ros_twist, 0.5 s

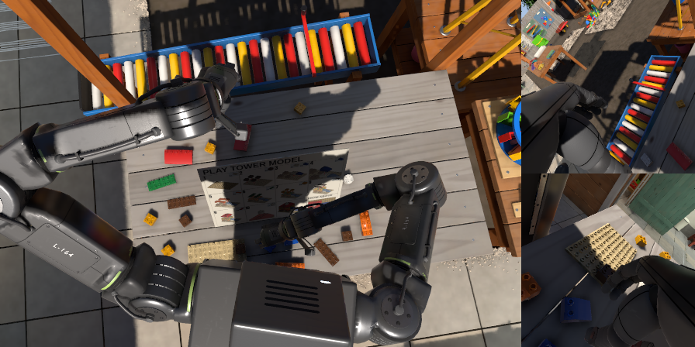R 175 -9 842, -7 -6 -100, -37 93 -3, 42, tips 13 12 104, 20 67 105, 5 67 105, -8 34 56, -18 32 50. L 440 130 1302, 0 0 -100, -98 20 1, 81, tips 13 10 103, 18 -89 104, 3 -90 105, -11 -90 102, -24 -88 86. Base. Camera 192 45 1933, 17 1 -98, 11 -99 1

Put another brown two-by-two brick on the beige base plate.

right_twist: {linear: {x: 0.042, y: -0.193, z: 0.034}, angular: {x: -0.10, y: -0.03, z: 0.12}}
right_gripper: {position: 0.042}
right_thumb: {thumb_x: 0.000, thumb_y: 0.000, thumb_z: 0.000}
right_index: {index_x: 0.000, index_y: 0.000, index_z: 0.000}
right_middle: {middle_x: 0.000, middle_y: 0.000, middle_z: 0.000}
right_ring: {ring_x: 0.000, ring_y: 0.000, ring_z: 0.000}
right_little: {little_x: 0.000, little_y: 0.000, little_z: 0.000}
left_twist: {linear: {x: 0.000, y: 0.000, z: 0.000}, angular: {x: 0.00, y: 0.00, z: 0.00}}
left_gripper: {position: 0.081}
left_thumb: {thumb_x: 0.000, thumb_y: 0.000, thumb_z: 0.000}
left_index: {index_x: 0.000, index_y: 0.000, index_z: 0.000}
left_middle: {middle_x: 0.000, middle_y: 0.000, middle_z: 0.000}
left_ring: {ring_x: 0.000, ring_y: 0.000, ring_z: 0.000}
left_little: {little_x: 0.000, little_y: 0.000, little_z: 0.000}
cmd_vel: {linear: {x: 0.000, y: 0.000}, angular: {z: 0.000}}
